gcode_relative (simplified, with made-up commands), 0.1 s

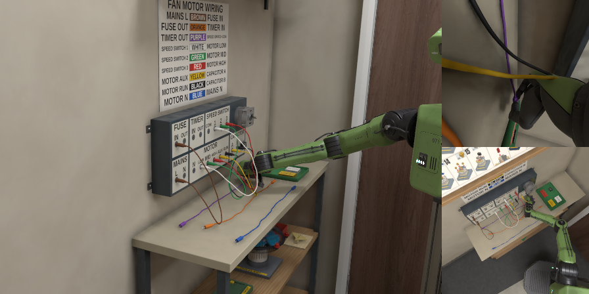R 308 -778 18, -58 -59 -56, 70 -71 3, 1, tips 18 35 105, 19 57 108, 7 44 68, -10 40 60. Base. Camera 1150 919 647, -37 -89 -25, -93 38 2

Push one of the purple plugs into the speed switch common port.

G91 G1 X-8.2 Y8.2 Z2.9 A-1.4 B1.0 C-1.0 S0.0
M100 (thumb) -1.0 -1.0 1.1
M100 (ring) 0.0 1.0 -1.6
